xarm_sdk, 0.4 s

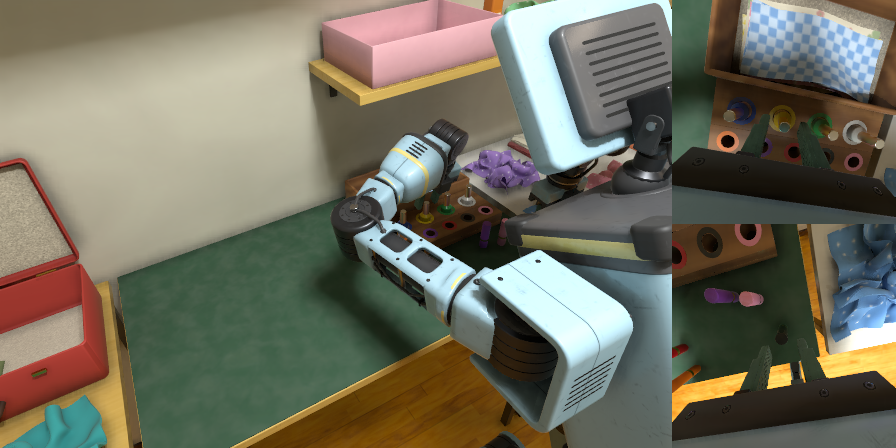R 356 -127 108, 9 0 -100, 0 -100 0, 36. L 575 44 98, 27 -1 -96, 0 -100 1, 39. Base. Camera -148 611 762, 72 -31 -63, -44 -89 -7
right.set_servo_cartesian([355.7, -126.6, 108.3, -179.9, -5.2, -0.3])
right.set_gripper_position(281)
left.set_servo_cartesian([574.9, 43.9, 97.7, 179.4, -15.4, 0.2])
left.set_gripper_position(305)
base.move(0.0, 0.0, 0.0)

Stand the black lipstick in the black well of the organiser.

left.set_servo_cartesian([569.6, 44.4, 124.7, 179.4, -15.3, 0.2])
base.move(0.0, -0.1, 0.0)
